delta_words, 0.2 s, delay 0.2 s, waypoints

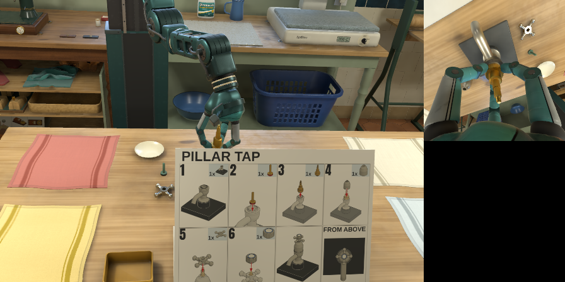R 53 566 839, -9 100 0, -66 -6 75, 28, tips 0 -22 151, 19 11 151, -19 11 152. Base. Camera 716, 4 55 83, 100 -7 0

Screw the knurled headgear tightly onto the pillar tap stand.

R up 1 away 1 ccw 6 close 14t500501500i498499499m502498499 B500500501
